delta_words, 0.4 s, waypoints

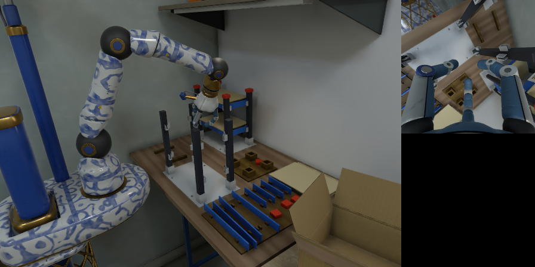R -32 404 1045, -30 89 35, 49 -18 86, 42, tips 0 -29 147, 25 14 146, -25 14 146. Base. Camera 649, -3 40 92, 100 7 0

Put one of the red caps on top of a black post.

R right 118 down 94 away 32 tipnear 9 ccw 9 tipright 10 open 1t500500500i501500500m499500500 B500500500
